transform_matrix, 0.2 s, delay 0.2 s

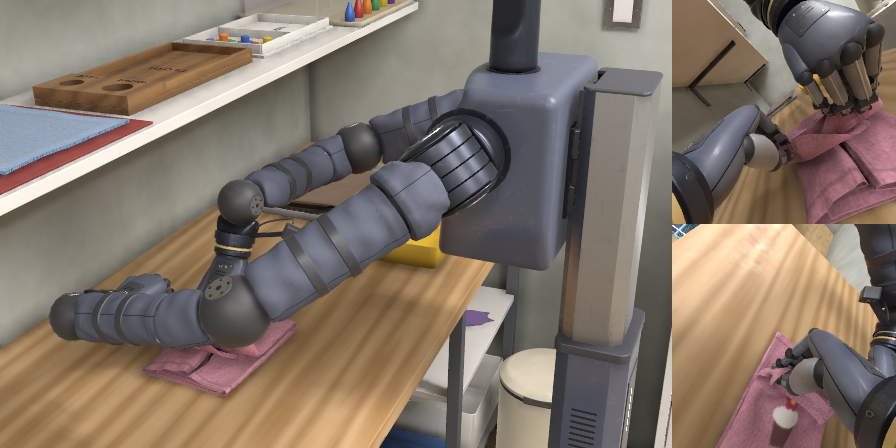R 421 215 65, -1 -27 -96, 5 96 -27, 0, tips 13 35 125, 25 46 124, 3 51 125, -12 47 121, -28 49 109. L 554 212 66, -2 -58 -81, 4 81 -58, 1, tips 13 -34 125, 17 -49 125, 3 -50 126, -13 -47 122, -28 -49 109. Base. Camera -294 1288 798, 41 -83 -39, -90 -44 -2
right matrix: -0.999 0.045 -0.010 0.421 0.046 0.963 -0.265 0.215 -0.003 -0.265 -0.964 0.065; gripper: 0.000; thumb: 0.013 0.035 0.125; index: 0.025 0.046 0.124; middle: 0.003 0.051 0.125; ring: -0.012 0.047 0.121; little: -0.028 0.049 0.109
left matrix: -0.999 0.042 -0.022 0.554 0.047 0.810 -0.584 0.212 -0.006 -0.584 -0.811 0.066; gripper: 0.001; thumb: 0.013 -0.034 0.125; index: 0.017 -0.049 0.125; middle: 0.003 -0.050 0.126; ring: -0.013 -0.047 0.122; little: -0.028 -0.049 0.109
base: 0.000 0.000 0.000

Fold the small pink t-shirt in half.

right matrix: -0.999 0.039 -0.013 0.420 0.041 0.966 -0.257 0.215 0.002 -0.257 -0.966 0.084; thumb: 0.017 0.061 0.115; index: 0.019 0.036 0.120; middle: 0.004 0.044 0.122; little: -0.028 0.050 0.109
left matrix: -0.999 0.030 -0.023 0.555 0.038 0.808 -0.588 0.212 0.001 -0.589 -0.808 0.085; gripper: 0.000; thumb: 0.018 -0.060 0.115; index: 0.019 -0.035 0.119; middle: 0.004 -0.043 0.122; little: -0.028 -0.050 0.109
